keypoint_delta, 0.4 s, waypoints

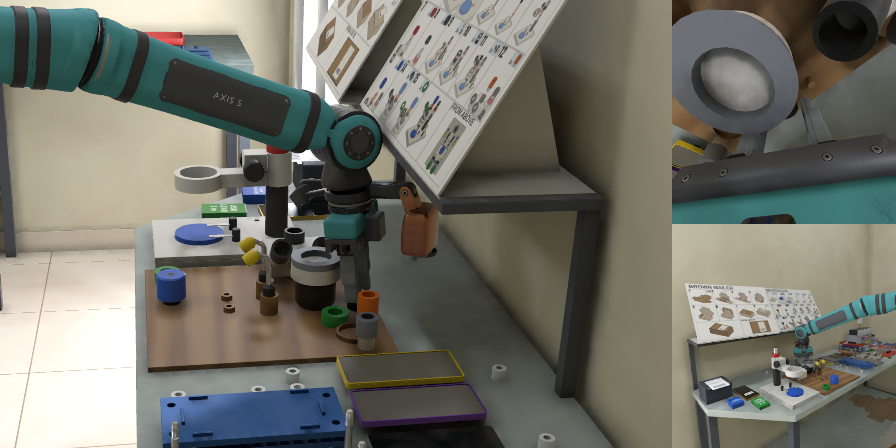R 54 598 1332, 12 99 -5, 33 0 95, 40. Camera 637, 1 35 94, 100 -4 0

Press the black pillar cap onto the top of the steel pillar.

R503515499499501500499501500
